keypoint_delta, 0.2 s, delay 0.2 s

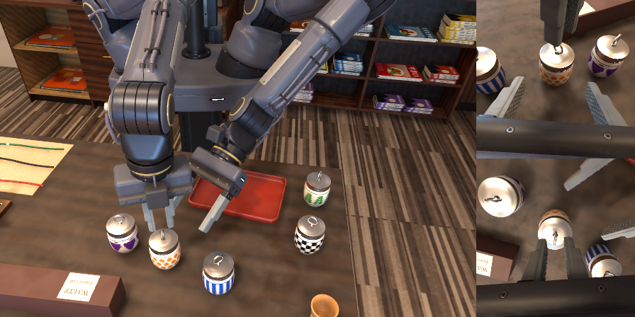R -120 480 414, 0 100 0, 96 0 30, 20. L -79 517 463, -52 56 -65, -78 1 62, 75. Camera 1371, 2 63 77, 100 -3 0

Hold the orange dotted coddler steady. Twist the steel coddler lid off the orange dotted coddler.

R500528499499500503501500496 L469533461
